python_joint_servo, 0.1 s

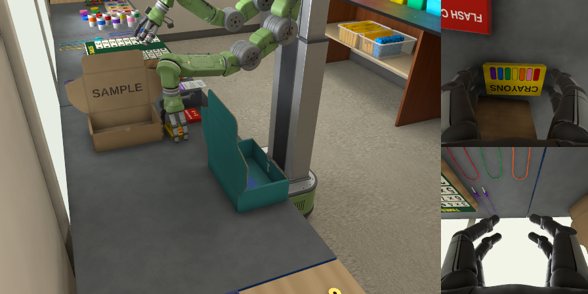R joints 0 -31 80 77 32 -104 -58, 575 -198 983, 64 0 -77, 0 100 -1, 50, tips 18 -33 147, 18 33 147, -18 33 146, -18 -33 146. L joints 9 8 43 48 43 -123 -49, 562 269 774, 0 -1 -100, -12 99 -1, 124, tips 18 70 146, 18 -70 146, -18 -70 147, -18 70 146. Torso joints 668. Base. Camera 851 1536 1534, -29 -78 -55, -94 35 0
right.servo_j([0.001, -0.543, 1.397, 1.345, 0.567, -1.813, -1.009])
right.gripper.move(0.050)
right.move_thumb(0.018, -0.033, 0.147)
right.move_index(0.018, 0.033, 0.147)
right.move_middle(-0.018, 0.033, 0.146)
right.move_ring(-0.018, -0.033, 0.146)
left.servo_j([0.149, 0.145, 0.758, 0.833, 0.753, -2.153, -0.853])
left.gripper.move(0.124)
left.move_thumb(0.018, 0.070, 0.146)
left.move_index(0.018, -0.070, 0.146)
left.move_middle(-0.018, -0.070, 0.147)
left.move_ring(-0.018, 0.070, 0.146)
torso.move(0.668)
base.move(0.000, 0.000, 0.000)

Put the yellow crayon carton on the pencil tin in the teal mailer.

right.move_thumb(0.018, -0.032, 0.146)
right.move_index(0.018, 0.034, 0.146)
right.move_ring(-0.018, -0.032, 0.146)
left.servo_j([0.151, 0.143, 0.759, 0.835, 0.752, -2.152, -0.855])
left.gripper.move(0.120)
left.move_thumb(0.018, 0.067, 0.146)
left.move_index(0.018, -0.066, 0.146)
left.move_middle(-0.018, -0.068, 0.146)
left.move_ring(-0.018, 0.067, 0.146)
